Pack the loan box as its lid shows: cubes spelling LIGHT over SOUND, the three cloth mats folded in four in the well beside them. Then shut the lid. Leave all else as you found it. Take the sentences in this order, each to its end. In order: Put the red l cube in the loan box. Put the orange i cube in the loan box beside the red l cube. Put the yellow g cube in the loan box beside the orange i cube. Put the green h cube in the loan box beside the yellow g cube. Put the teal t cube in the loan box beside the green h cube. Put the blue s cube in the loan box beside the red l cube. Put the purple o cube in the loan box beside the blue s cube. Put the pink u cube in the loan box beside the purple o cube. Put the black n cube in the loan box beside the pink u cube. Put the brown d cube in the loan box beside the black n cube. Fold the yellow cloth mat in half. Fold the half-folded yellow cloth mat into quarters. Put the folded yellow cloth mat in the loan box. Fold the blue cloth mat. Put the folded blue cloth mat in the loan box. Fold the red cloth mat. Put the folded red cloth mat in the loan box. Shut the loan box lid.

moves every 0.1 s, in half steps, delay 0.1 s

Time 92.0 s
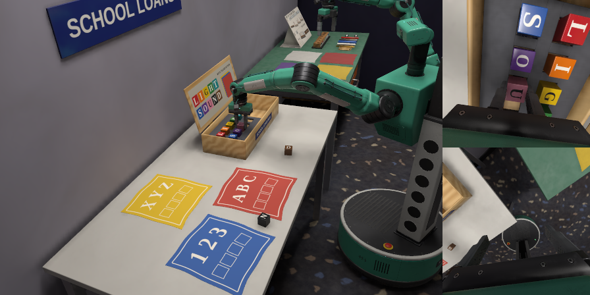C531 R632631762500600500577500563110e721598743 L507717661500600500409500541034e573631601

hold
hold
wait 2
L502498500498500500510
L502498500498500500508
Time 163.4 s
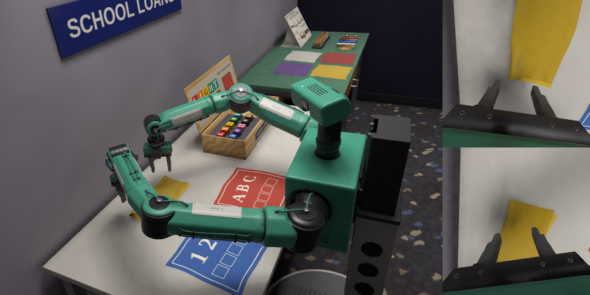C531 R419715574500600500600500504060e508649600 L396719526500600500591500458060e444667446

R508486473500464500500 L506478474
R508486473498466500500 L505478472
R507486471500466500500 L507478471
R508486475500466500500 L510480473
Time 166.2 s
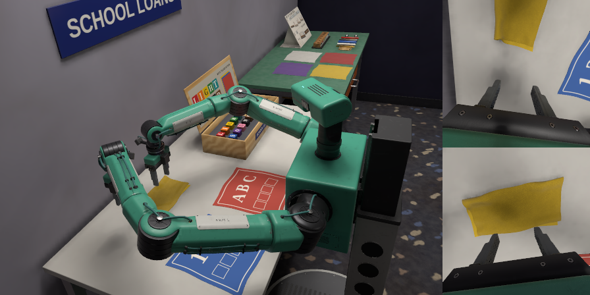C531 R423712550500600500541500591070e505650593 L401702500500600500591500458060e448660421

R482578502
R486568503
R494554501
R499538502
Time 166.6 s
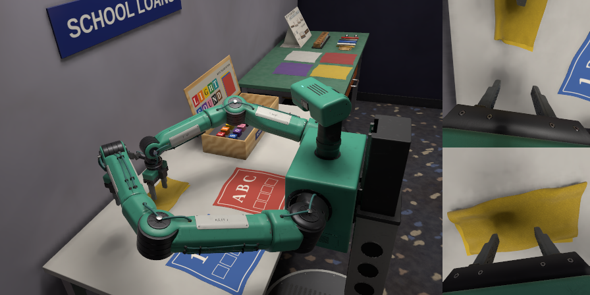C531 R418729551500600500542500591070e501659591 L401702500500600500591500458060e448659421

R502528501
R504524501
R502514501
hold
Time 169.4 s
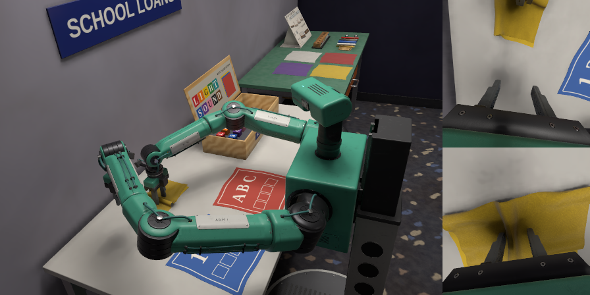C531 R417736551500600500541500591040e500664591 L401702500500600500591500458060e448659421

R502506501500500500497
hold
R502506500500500500497
hold
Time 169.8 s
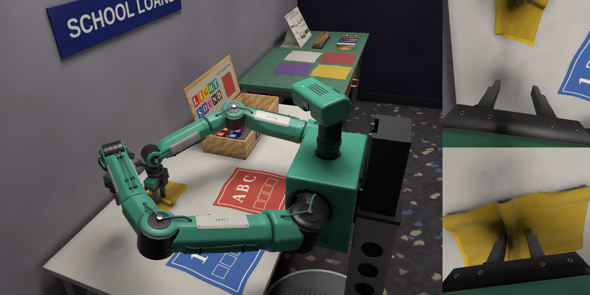C531 R417736551500600500541500591035e500664591 L401702500500600500591500458060e448659421

R504506501498500500497
hold
R504506501500500498497
hold
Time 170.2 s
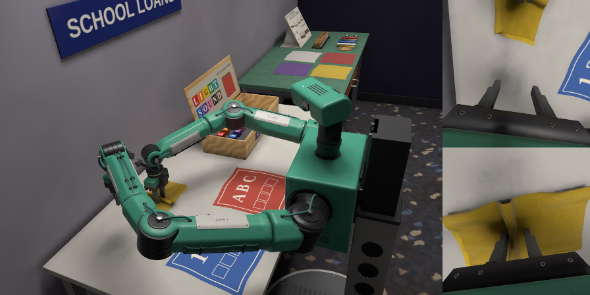C531 R418736551499600500541500591029e500664591 L401702500500600500591500458060e448659421

R502506500500500500497
hold
R504506499500500500497
hold
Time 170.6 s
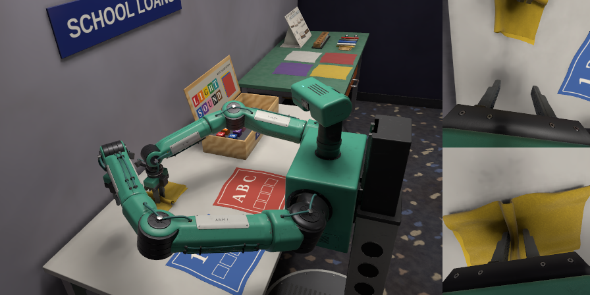C531 R417736551500600500541500591024e500664591 L401702500500600500591500458060e448659421

R504506501498500500497
hold
R504506501500500498497
hold
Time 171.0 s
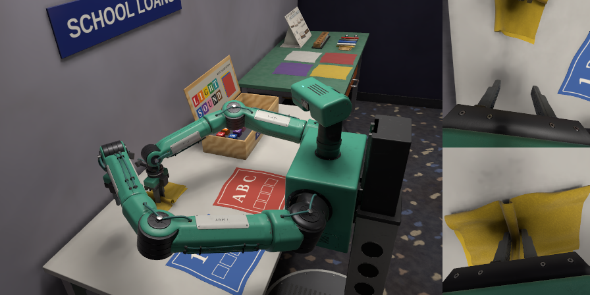C531 R418736551499600500541500591019e500664591 L401702500500600500591500458060e448659421

R502506500500500500497
hold
R504506501500500500497
hold
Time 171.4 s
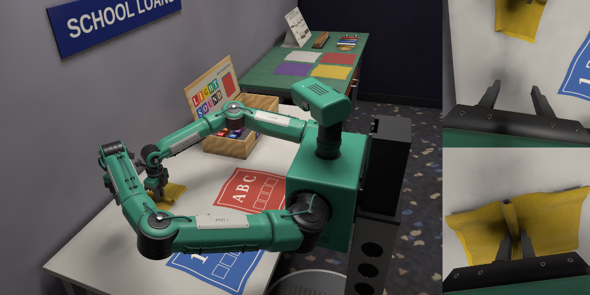C531 R417736551500600500541500591016e500664591 L401702500500600500591500458060e448659421

R504506501500500500497
hold
hold
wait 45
R505504503500500498494
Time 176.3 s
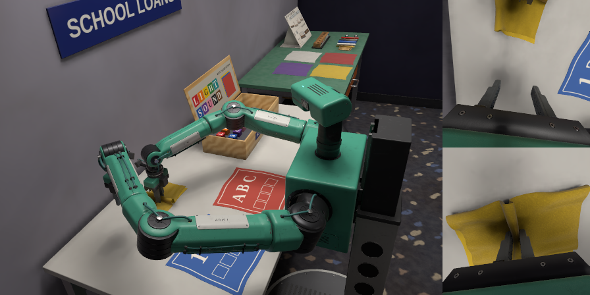C531 R417736551499600500541500591015e500664591 L401702500500600500591500458060e448659421

R503502503
R502502501
R504502501500500500495
R504502501500500500496
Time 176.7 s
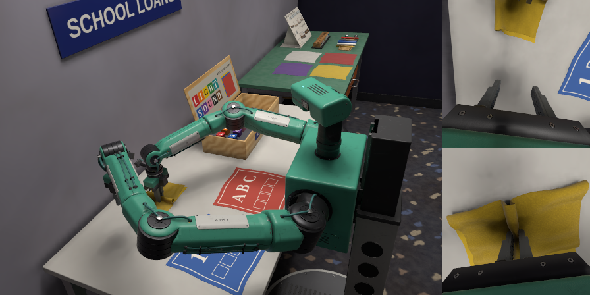C531 R417736551500600500542500591005e500664591 L401702500500600500591500458060e448659421

R502502501500500500497
hold
hold
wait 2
R504476501
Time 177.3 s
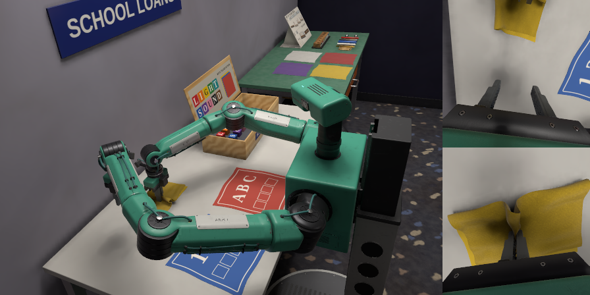C531 R417736551500600500542500591003e500664591 L401702500500600500591500458060e448659421

R507450502
R507432502
R508432500e507466494
R508434498
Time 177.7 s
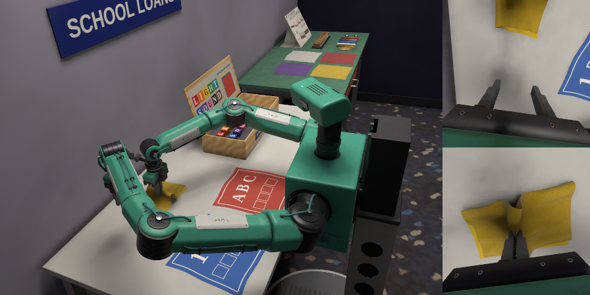C531 R418728551500600500542500591003e501659591 L401702500500600500591500458060e448659421

R506434500
R506434500
R507436502
R513438509
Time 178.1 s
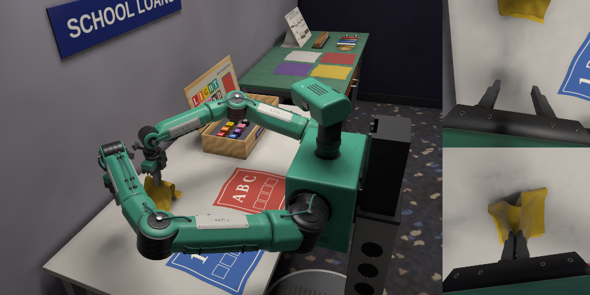C531 R419714551500600500541500591003e503652591 L401702500500600500591500458060e448659421

R520442516500502500500
R533446527500506500500
R542452537500510500500
R548454544500512500500e538468544
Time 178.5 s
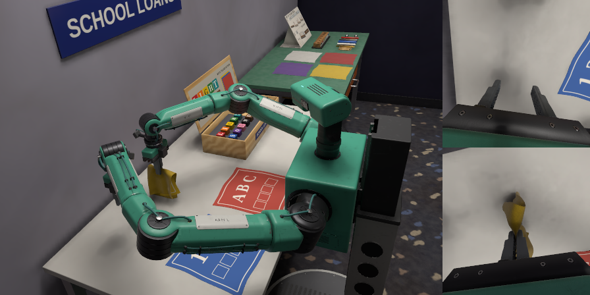C531 R423702554500600500543500590003e507645594 L401702500500600500591500458060e448659421

R551454547500512500500e540468544
R551454547500510498500e542472543
R551456547500510498500e541476541
R549456548500512500500e543476541
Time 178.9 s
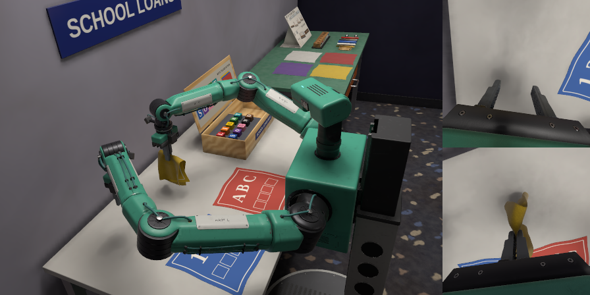C531 R433693564500600500551500586003e516638605 L401702500500600500591500458060e448659421

R549456548500512500500
R550454545500512500500
R550456545500512498500
R551456547500512498500
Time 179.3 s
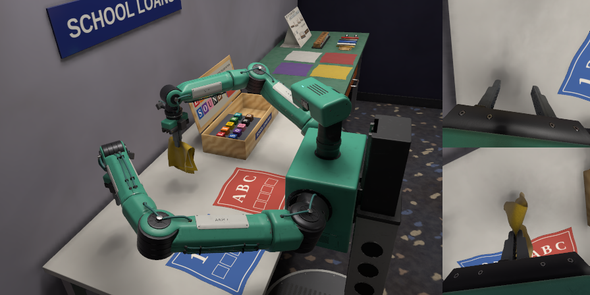C531 R443683573499600500558500582003e526632614 L401702500500600500591500458060e448659421

R548458544500510500500
R531472527500506500500
R513488509
hold
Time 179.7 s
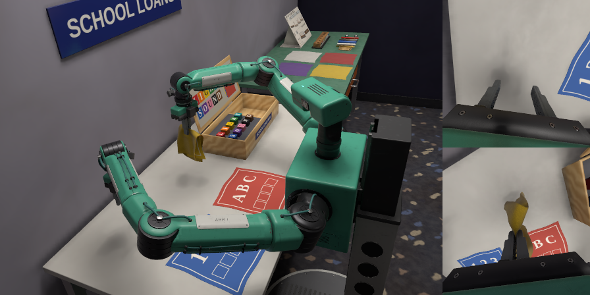C531 R451676582499600500563501578003e535629621 L401702501500600500591500458060e448659421

hold
hold
hold
hold
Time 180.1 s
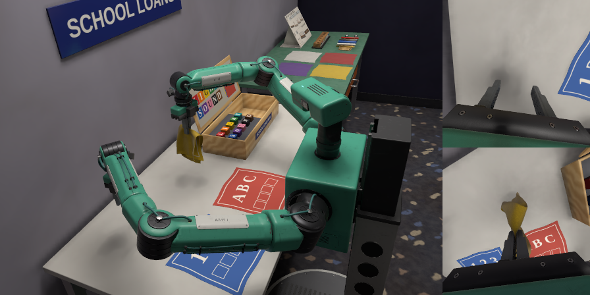C531 R451676582500600500563500578003e535629621 L401702500500600500591500458060e448659421

hold
hold
hold
hold
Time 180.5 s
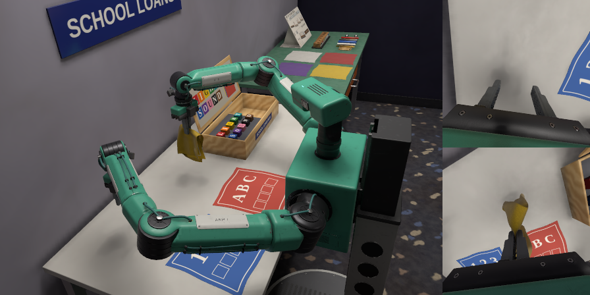C531 R451676582500600500563500578003e535629621 L401702501500600500591500458060e448659421

hold
hold
hold
hold
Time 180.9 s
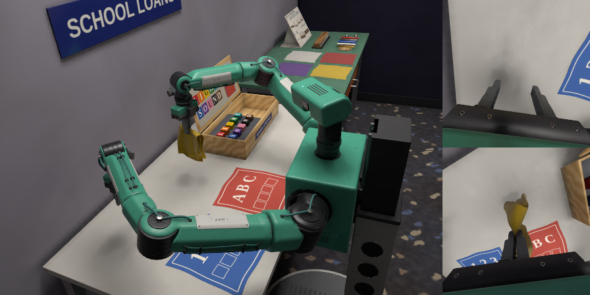C531 R451676582500600500563500578003e535629621 L401702500500600500591500458060e448659421

hold
hold
hold
hold
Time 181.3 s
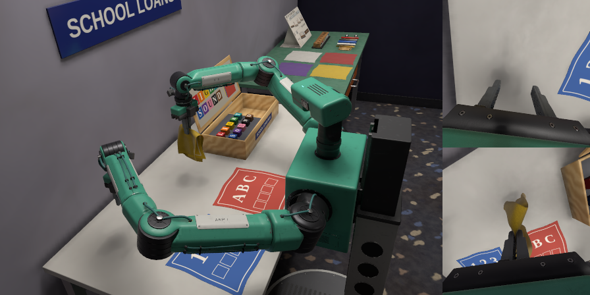C531 R451676582500600500563500578003e535629621 L401702500500600500591500458060e448659421

hold
hold
hold
hold
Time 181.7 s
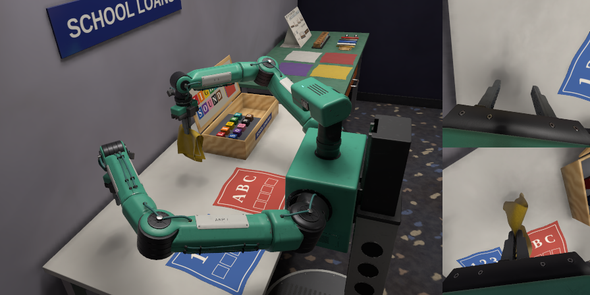C531 R451676582500600500563500578003e535629621 L401702500500600500591500458060e448659421

hold
hold
hold
hold
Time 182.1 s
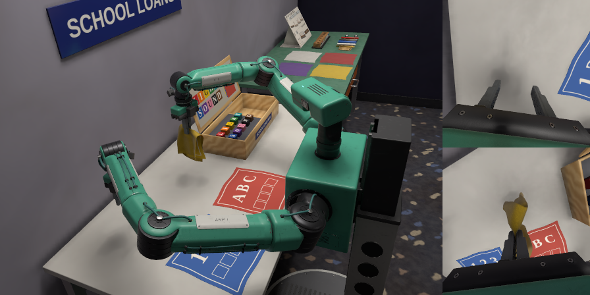C531 R451676582500600500563500578003e535629621 L401702500500600500591500458060e448659421

hold
hold
hold
hold
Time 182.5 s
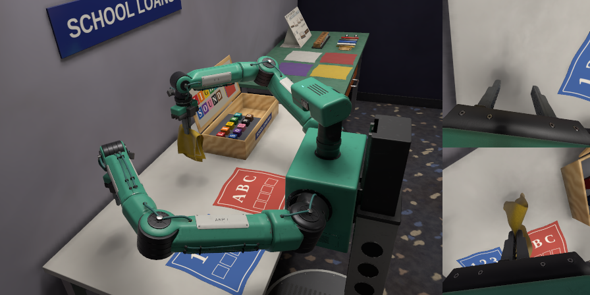C531 R451676582500600500563500578003e535629621 L401702500500600500591500458060e448659421

hold
hold
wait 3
B500499500
B500491499
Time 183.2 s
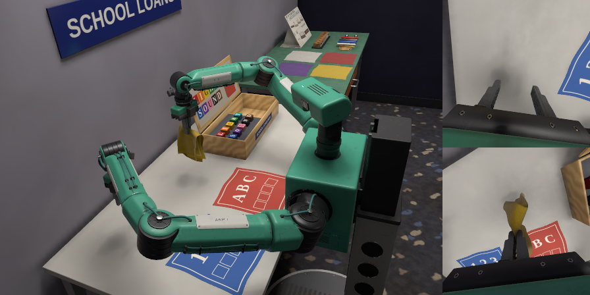C531 R451676582500600500563500578003e535629621 L401702500500600500591500458060e448659421

B500476498
B500461497
B500451495
B500451495
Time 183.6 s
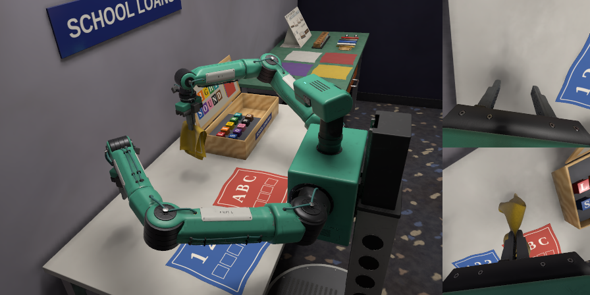C531 R456676593500600500564500577003e540629630 L405702512500600500591500458060e451659430

B500458496
B500472497
hold
hold
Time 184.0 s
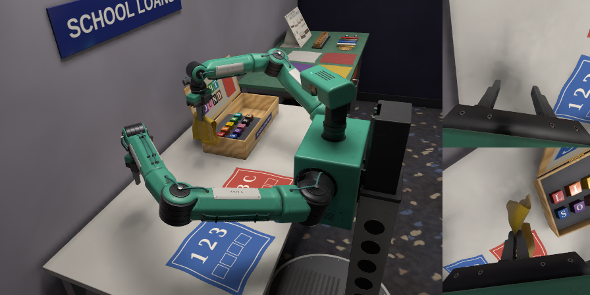C531 R464676610500600499565501576003e548629646 L412702530500600500590500457060e457659447

hold
hold
hold
hold
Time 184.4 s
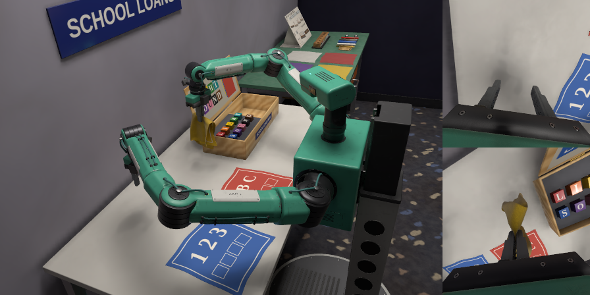C531 R464676608500600500565500576003e548629646 L411702528500600500590500457060e457659447

hold
hold
hold
R512498514500516500500
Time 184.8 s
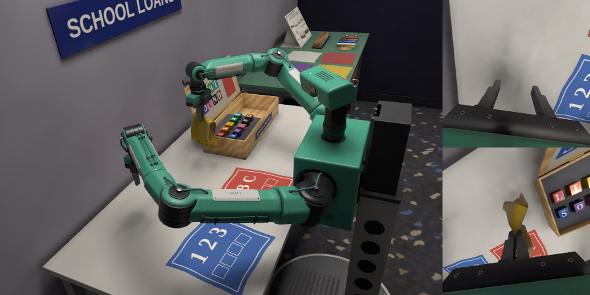C531 R464676609500600500565500576003e548629646 L412702528500600500590500457060e457659448

R521498528500530500500
R527496534500536500500
R527496534500538500500
R527496534500538500500
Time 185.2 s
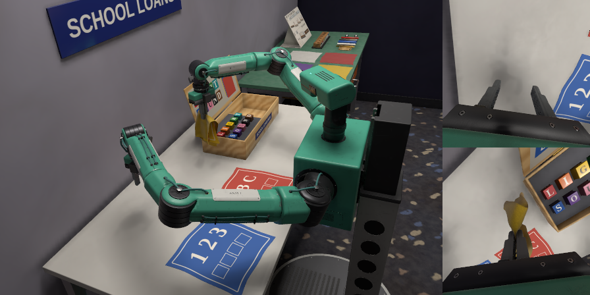C531 R467676614500600500579500561003e552629649 L412702528500600500590500457060e457659448

R527496533500536500500
R527496533500536500500e526492512
R527496533502538500500e525490508
R527496533500538500500e525494510
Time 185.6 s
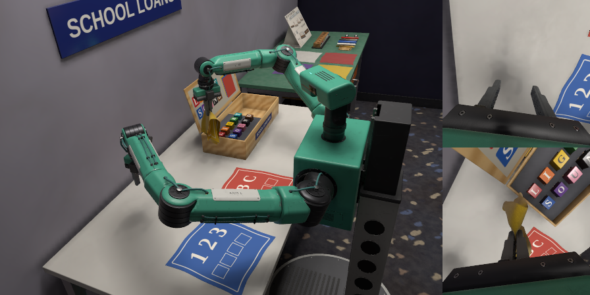C531 R472675621500600500593500538003e559628653 L412702528500600500590500457060e457659448

R524498531500536500500
R525498533500536500500
R525496533500538500500
R527496533500538500500
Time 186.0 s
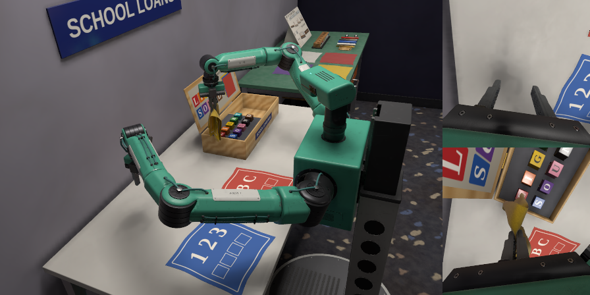C531 R477675628500600500599500511003e565627655 L412702528500600500590500457060e457659448

R527498533502536500500
R524498531502536500500
R524496531500536500500e522496507
R527496533500536500500e524494506
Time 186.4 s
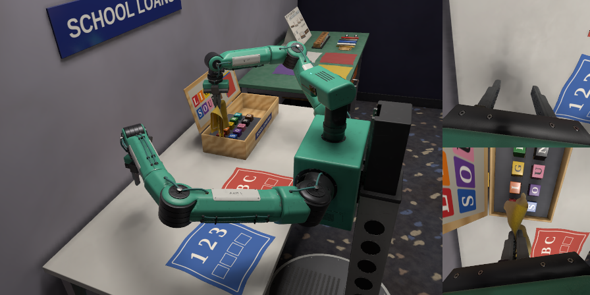C531 R482675635500600500599500484003e571627658 L412702528500600500590500457060e457659448

R527496533500538500500
R526496531500538500500
R525498533500536500500
R525496533502536500500
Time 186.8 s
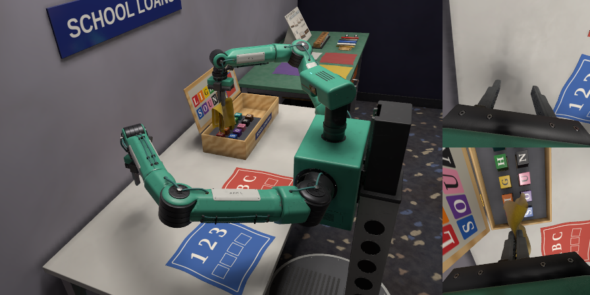C531 R487675642500600500591500458003e577626660 L412702528500600500590500457060e457659448

R525496533502536500500
R523500535500538500500
R521500536500538500500e519500503
R522500538500536500500
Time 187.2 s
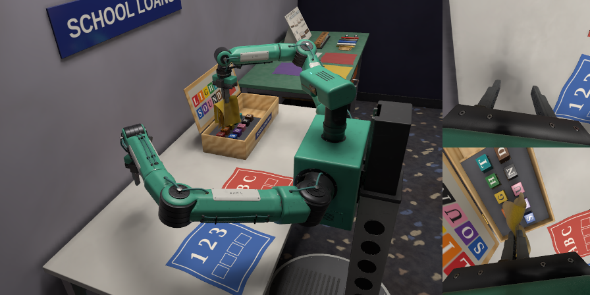C531 R492675650500600500576500435003e583627662 L412702528500600500590500457060e457659448

R521500536502536500500e515512511
R522500538502538500500e513524519
R522500538500536500500
R522502538500536500500
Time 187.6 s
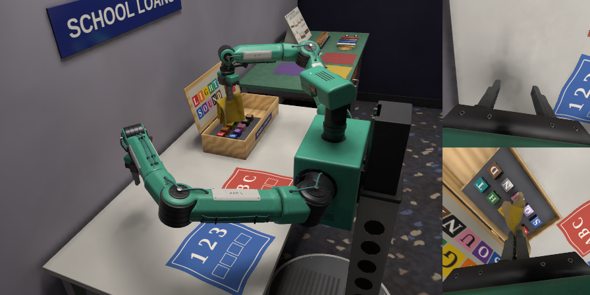C531 R496675658500600500556500417003e587629665 L412702529500600500590500457060e457659448

R522500538500536500500
R522500538500538500500
R522500538500538500500
R520500538502536500500e509522512
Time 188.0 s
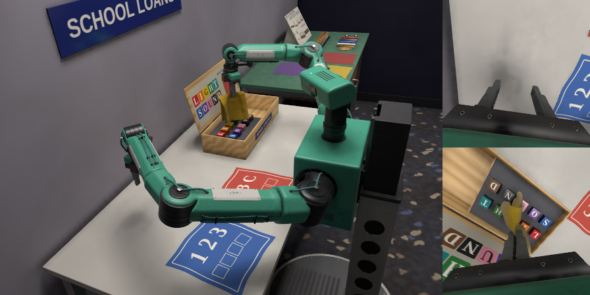C531 R500676666500600499531499405003e592631667 L412702529500600500590500457060e457659448

R520500538502536500500
R521502536500536500500
R522500538500538500500
R521500536502536500500
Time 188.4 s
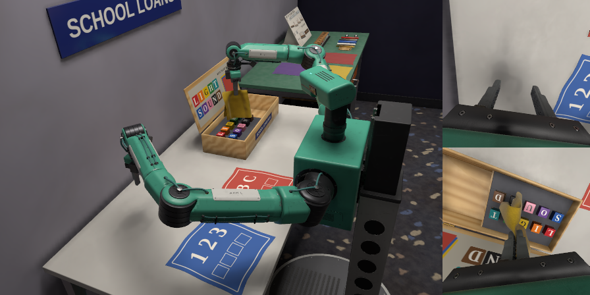C531 R504676675500600500505500400003e595634669 L412702529500600500590500457060e457660448

R521500536502536500500
R521500536500536502500
R522500538500538502500
R520500538500538500500e504518509
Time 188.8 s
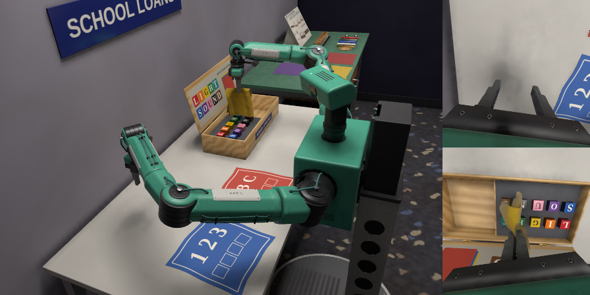C531 R508677683500600500478500402003e599636671 L412702529500600500590500457060e457660448

R519500534500536500500e502520510
R514502521502522500500
hold
hold
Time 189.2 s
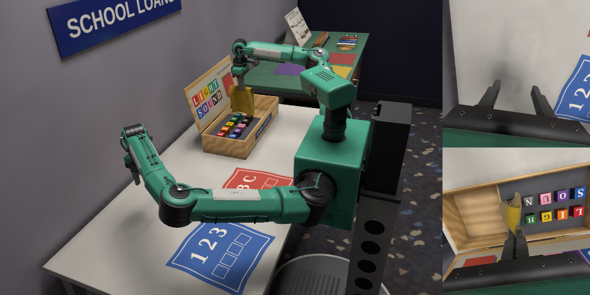C531 R511678690500600500459500409003e601639672 L412702529500600500590500457060e457660448

hold
hold
R501498498498500500500
hold
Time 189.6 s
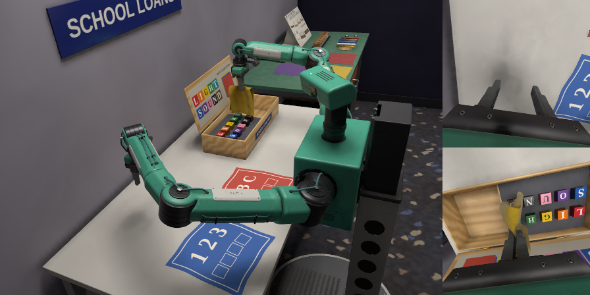C531 R511678689500600500459500409003e601639672 L412702529500600500590500457060e457660448

hold
hold
hold
hold
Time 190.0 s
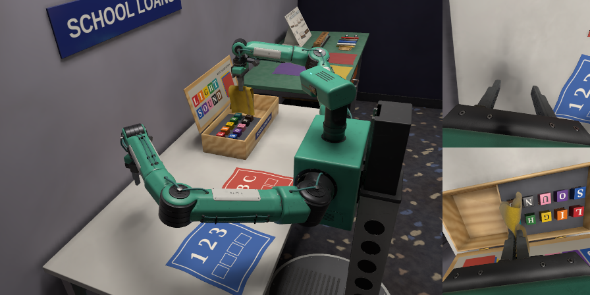C531 R511678689500600500459500409003e601639672 L412702529500600500590500457060e457660448

hold
hold
hold
hold
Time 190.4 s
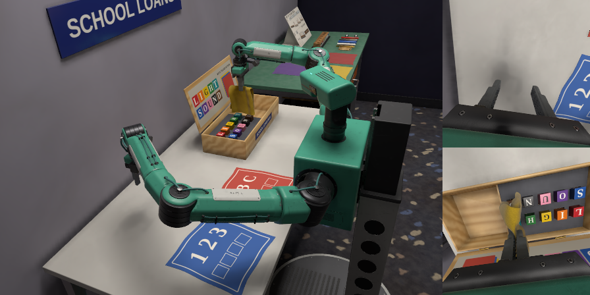C531 R511678689500600500459500409003e601639672 L412702529500600500590500457060e457660448

hold
hold
hold
hold
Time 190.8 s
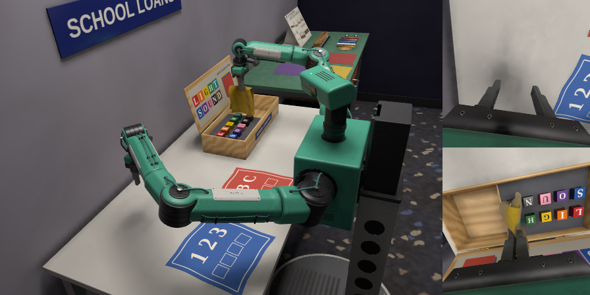C531 R511678689500600500459500409003e601639672 L412702529500600500590500457060e457660448

hold
hold
hold
R510510514
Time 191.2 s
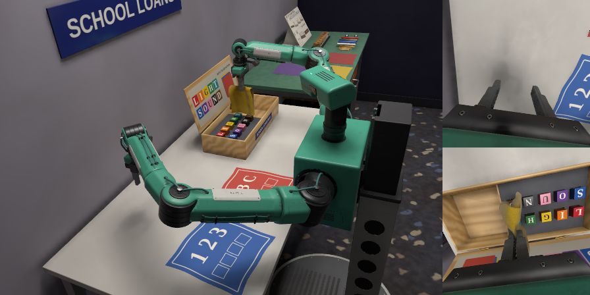C531 R511678689500600500459500409003e601639672 L412702529500600500590500457060e457660448

R519524528
R523530535
R523530535
R521530534
